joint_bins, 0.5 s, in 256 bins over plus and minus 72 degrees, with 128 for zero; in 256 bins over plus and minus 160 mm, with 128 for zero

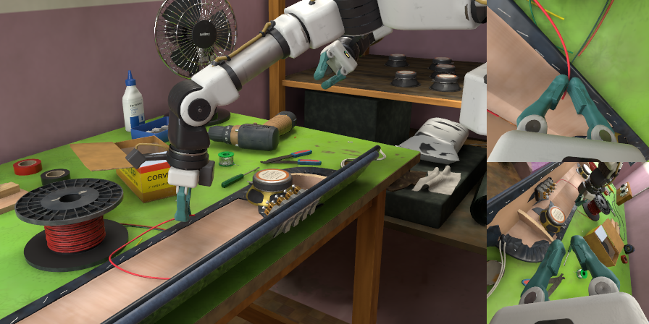R joints 46 81 66 96 -1 43 -159, 484 9 209, -6 92 -39, 52 37 77, 9. L joints -8 87 -59 73 -98 -54 151, 526 409 41, 12 8 -99, 55 -83 0, 0. Torso joints 732. Camera -52 956 423, 59 -73 -35, -78 -62 -3

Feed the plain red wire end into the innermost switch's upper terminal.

128 128 128 128 128 128 128 33 127 127 128 129 128 128 128 1 128
